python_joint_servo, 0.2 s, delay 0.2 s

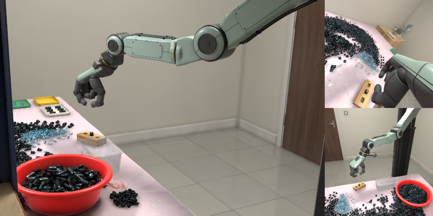R joints 61 45 45 -2 -53 3, 465 -677 135, 0 0 -100, 44 -90 0, 12, tips 22 34 129, 24 78 131, 8 52 89, -13 48 80. Torso joints 699. Camera 940 744 556, -46 -85 -27, -88 47 3
arm.servo_j([1.071, 0.781, 0.789, -0.037, -0.923, 0.060])
arm.gripper.move(0.012)
arm.move_thumb(0.022, 0.034, 0.129)
arm.move_index(0.024, 0.078, 0.131)
arm.move_middle(0.008, 0.052, 0.089)
arm.move_ring(-0.013, 0.048, 0.080)
torso.move(0.699)

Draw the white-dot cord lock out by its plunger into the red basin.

arm.servo_j([1.072, 0.777, 0.814, -0.036, -0.942, 0.058])
arm.move_thumb(0.022, 0.035, 0.128)
arm.move_index(0.023, 0.078, 0.130)
arm.move_middle(0.008, 0.052, 0.090)
arm.move_ring(-0.013, 0.049, 0.080)
torso.move(0.659)
